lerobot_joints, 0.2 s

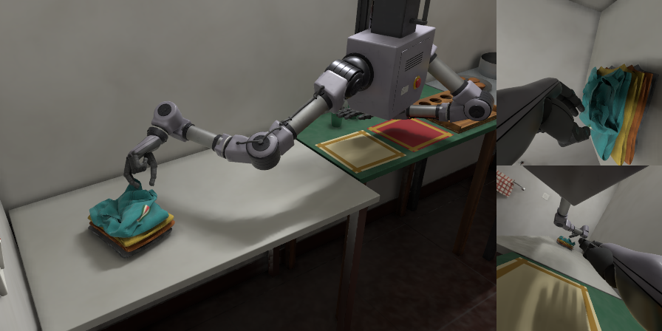R joints -61 14 141 -96 60 96, 108 -39 862, 9 60 -80, 36 72 59, 29, tips 55 104 74, 30 143 97, 5 154 102, -20 144 98, -44 122 85. L joints 13 62 76 2 -94 33, 336 806 947, -57 36 -74, -44 -89 -9, 29, tips 15 -25 124, 22 -68 125, 5 -69 125, -11 -40 66, -27 -38 59. Torso joints 349. Base. Camera -676 1438 1703, 58 -63 -52, -74 -67 -2
{"right_j1.pos": -60.5, "right_j2.pos": 13.6, "right_j3.pos": 140.7, "right_j4.pos": -96.4, "right_j5.pos": 59.9, "right_j6.pos": 96.4, "right_grip.pos": 31, "right_thumb_x.pos": 55.3, "right_thumb_y.pos": 103.9, "right_thumb_z.pos": 74.0, "right_index_x.pos": 30.2, "right_index_y.pos": 142.8, "right_index_z.pos": 97.4, "right_middle_x.pos": 5.0, "right_middle_y.pos": 153.7, "right_middle_z.pos": 102.2, "right_ring_x.pos": -20.1, "right_ring_y.pos": 144.4, "right_ring_z.pos": 97.9, "right_little_x.pos": -44.3, "right_little_y.pos": 122.0, "right_little_z.pos": 85.3, "left_j1.pos": 13.3, "left_j2.pos": 61.7, "left_j3.pos": 76.5, "left_j4.pos": 1.8, "left_j5.pos": -94.5, "left_j6.pos": 32.7, "left_grip.pos": 30, "left_thumb_x.pos": 15.0, "left_thumb_y.pos": -24.9, "left_thumb_z.pos": 124.3, "left_index_x.pos": 22.4, "left_index_y.pos": -68.4, "left_index_z.pos": 125.2, "left_middle_x.pos": 5.0, "left_middle_y.pos": -68.6, "left_middle_z.pos": 125.3, "left_ring_x.pos": -11.3, "left_ring_y.pos": -39.9, "left_ring_z.pos": 66.2, "left_little_x.pos": -27.1, "left_little_y.pos": -37.9, "left_little_z.pos": 59.3, "t1.pos": 348.6, "forward.pos": 0.0, "left.pos": 0.0, "turn_left.pos": 0.0}

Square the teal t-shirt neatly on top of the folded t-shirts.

{"right_j1.pos": -60.5, "right_j2.pos": 13.6, "right_j3.pos": 140.7, "right_j4.pos": -96.4, "right_j5.pos": 59.9, "right_j6.pos": 96.4, "right_grip.pos": 30, "right_thumb_x.pos": 55.3, "right_thumb_y.pos": 103.8, "right_thumb_z.pos": 74.1, "right_index_x.pos": 30.2, "right_index_y.pos": 142.6, "right_index_z.pos": 97.6, "right_middle_x.pos": 5.0, "right_middle_y.pos": 153.4, "right_middle_z.pos": 102.4, "right_ring_x.pos": -20.1, "right_ring_y.pos": 143.7, "right_ring_z.pos": 97.9, "right_little_x.pos": -44.3, "right_little_y.pos": 122.0, "right_little_z.pos": 85.4, "left_j1.pos": 12.7, "left_j2.pos": 61.7, "left_j3.pos": 76.6, "left_j4.pos": 2.0, "left_j5.pos": -94.4, "left_j6.pos": 33.1, "left_grip.pos": 30, "left_thumb_x.pos": 14.6, "left_thumb_y.pos": -24.3, "left_thumb_z.pos": 124.7, "left_index_x.pos": 22.6, "left_index_y.pos": -69.1, "left_index_z.pos": 125.3, "left_middle_x.pos": 5.0, "left_middle_y.pos": -68.6, "left_middle_z.pos": 125.3, "left_ring_x.pos": -11.4, "left_ring_y.pos": -40.5, "left_ring_z.pos": 66.3, "left_little_x.pos": -27.4, "left_little_y.pos": -37.8, "left_little_z.pos": 59.3, "t1.pos": 348.6, "forward.pos": 0.0, "left.pos": 0.0, "turn_left.pos": 0.0}
